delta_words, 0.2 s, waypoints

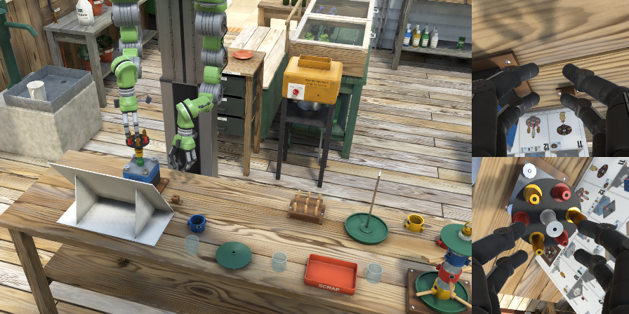R -400 982 1547, 4 98 -18, 24 -19 -95, 53, tips 18 -32 145, 18 36 146, -18 35 146, -18 -35 146. L -214 1168 1564, -12 97 -19, 85 0 -52, 24, tips 18 20 147, 18 -20 146, -18 -20 146, -18 20 147. Base. Camera 1270, 1 58 81, 100 -1 0

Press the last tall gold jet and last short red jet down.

R left 1 down 24 away 3 tipaway 1 tipleft 1 open 7t500492502i500499501m500500500r500500500 L near 1 tipaway 0 close 1t500500500i500500500m500500500r500500500 B500500500
